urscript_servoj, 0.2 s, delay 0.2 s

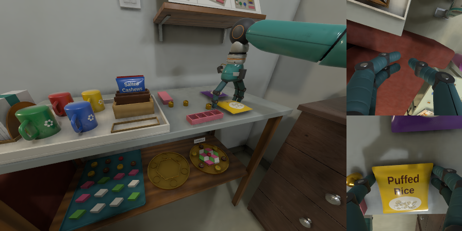R joints 58 59 -22 86 62 -101 110, 546 -378 18, 3 -3 -100, 8 -100 4, 99, tips 0 -60 145, 12 56 147, -12 56 146. L joints 65 101 -28 111 104 -97 48, 419 401 206, 1 0 -100, -97 -24 -1, 13, tips 0 16 146, 12 -14 147, -12 -14 147. Torso joints 415. Base. Head -18 28. Camera 187 -28 193, 84 -27 -47, -31 -95 0
servoj([1.0172, 1.0252, -0.3795, 1.5013, 1.0752, -1.7689, 1.9153]) # right
rq_move(55) # right
set_thumb([0.000, -0.060, 0.145]) # right
set_index([0.012, 0.056, 0.147]) # right
set_middle([-0.012, 0.056, 0.146]) # right
servoj([1.1271, 1.7592, -0.4852, 1.9449, 1.8213, -1.6906, 0.8451]) # left
rq_move(229) # left
set_thumb([0.000, 0.016, 0.146]) # left
set_index([0.012, -0.014, 0.147]) # left
set_middle([-0.012, -0.014, 0.147]) # left
set_torso([0.415])
set_base([0.000, 0.000, 0.0000])
set_head([-0.3158, 0.4891])

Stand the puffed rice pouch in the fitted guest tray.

servoj([1.0173, 1.0254, -0.3791, 1.5027, 1.0757, -1.7696, 1.9156]) # right
rq_move(89) # right
set_thumb([0.000, -0.053, 0.147]) # right
set_index([0.012, 0.051, 0.147]) # right
set_middle([-0.012, 0.050, 0.147]) # right
set_base([0.000, 0.000, 0.0001])
